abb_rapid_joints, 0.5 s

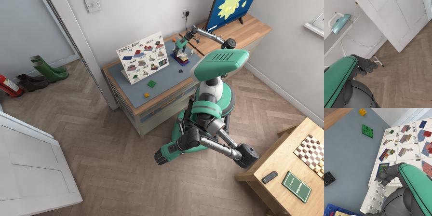R joints 113 113 -81 124 116 -73 -38, 380 -389 139, 6 -4 -100, 67 74 1, 59, tips 15 10 125, 24 84 126, 6 84 126, -10 43 56, -22 42 51. L joints 95 145 -43 131 104 -83 33, 244 500 265, 0 1 -100, -77 -64 0, 96, tips 15 12 123, 21 -106 124, 4 -106 125, -13 -107 122, -28 -104 102. Torso joints 145. Base. Camera 255 660 1054, 10 -45 -88, -95 -30 4
T_ROB_R: MoveAbsJ [113.3,113.2,-81.0,123.8,115.9,-73.3,-37.9], vmax, fine, tool0;
T_ROB_R: g_MoveTo 59.0;
T_ROB_R: Set_thumb [14.6,10.4,124.6];
T_ROB_R: Set_index [23.6,84.5,125.7];
T_ROB_R: Set_middle [6.1,84.2,125.5];
T_ROB_R: Set_ring [-10.0,42.9,55.7];
T_ROB_R: Set_little [-21.8,41.6,51.2];
T_ROB_L: MoveAbsJ [94.8,145.1,-42.6,130.7,104.5,-83.0,33.2], vmax, fine, tool0;
T_ROB_L: g_MoveTo 96.0;
T_ROB_L: Set_thumb [15.1,12.0,123.1];
T_ROB_L: Set_index [21.1,-105.7,124.2];
T_ROB_L: Set_middle [4.0,-106.3,125.3];
T_ROB_L: Set_ring [-12.5,-106.8,121.6];
T_ROB_L: Set_little [-28.1,-104.4,102.2];
Set_torso [144.7];
Set_base [0.0,0.0,0.0];

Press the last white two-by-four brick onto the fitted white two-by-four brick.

T_ROB_R: MoveAbsJ [113.3,112.9,-80.9,123.8,115.7,-73.3,-37.6], vmax, fine, tool0;
T_ROB_R: g_MoveTo 44.2;
T_ROB_R: Set_thumb [14.8,23.3,123.6];
T_ROB_R: Set_index [22.7,79.1,125.7];
T_ROB_R: Set_middle [6.6,75.8,124.4];
T_ROB_R: Set_ring [-10.2,42.7,55.7];
T_ROB_R: Set_little [-21.2,40.7,52.0];
T_ROB_L: MoveAbsJ [94.6,144.9,-42.9,130.5,104.3,-82.8,33.1], vmax, fine, tool0;
Set_base [-51.7,-75.9,5.7];
